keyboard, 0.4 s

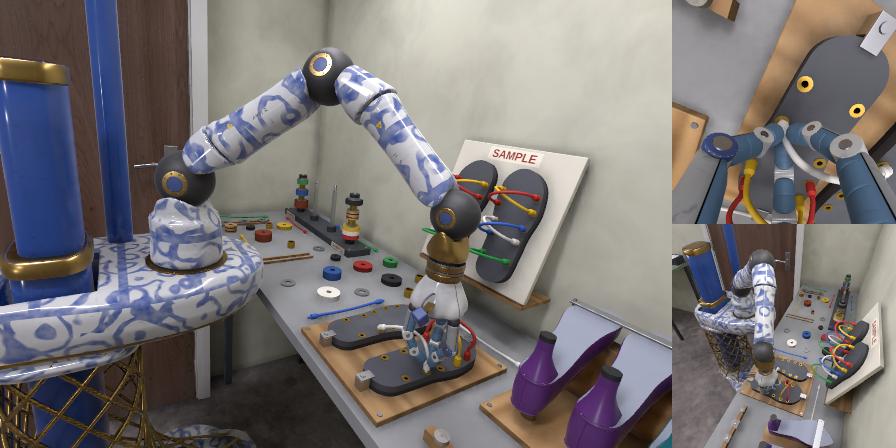R 196 389 545, 0 100 -1, -45 1 89, 4, tips 0 -9 146, 9 6 146, -9 5 146. Base. Camera 451, 3 29 96, 100 -9 0

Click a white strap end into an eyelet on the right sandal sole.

> f12 s1 x4
